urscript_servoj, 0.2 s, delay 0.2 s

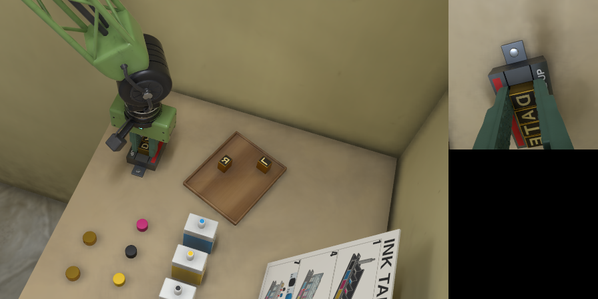R joints -14 41 111 0 28 -58, 787 175 24, 0 0 -100, -95 31 0, 24. Torso joints 583. Camera 845 -410 948, 9 54 -84, 100 -2 9
servoj([-0.2376, 0.7228, 1.9297, -0.0044, 0.4923, -1.0137])
rq_move(196)
set_torso([0.583])

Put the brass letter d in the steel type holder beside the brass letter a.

servoj([-0.2376, 0.7200, 1.9293, -0.0047, 0.4951, -1.0131])
rq_move(161)
